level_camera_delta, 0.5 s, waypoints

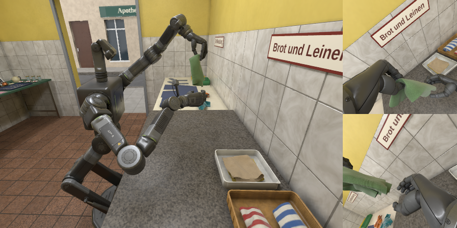R 137 277 907, 23 3 97, 97 0 -23, 36, tips 15 21 124, 21 72 126, 4 72 125, -13 73 122, -28 75 109. L 152 102 963, 8 99 -13, -97 10 22, 0, tips 15 -38 125, 22 -51 126, 4 -53 126, -13 -47 122, -27 -49 109. Base. Camera 604, -1 41 91, 100 3 0

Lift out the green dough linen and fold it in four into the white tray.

R502507510500500500499t500500500i500500500m500500500r500500500l500500500 L500500500500500500501t506464481i498520490m501510494r500500500l500500500 B500500500
